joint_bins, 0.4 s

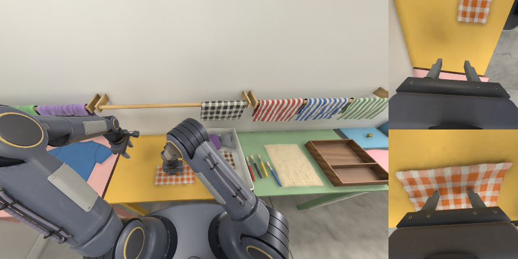R joints -51 73 -18 93 5 29 39, 382 98 24, 0 0 -100, -1 -100 0, 71. L joints -5 21 -22 108 -15 43 -96, 435 323 212, 9 0 -100, -100 1 -9, 55. Torso joints 593. Base. Head -3 49. Camera 51 -2 804, 66 -4 -75, -5 -100 0

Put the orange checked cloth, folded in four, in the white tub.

129 130 128 127 128 127 128 164 128 128 128 128 128 128 128 126 128 128 128 128 128 128
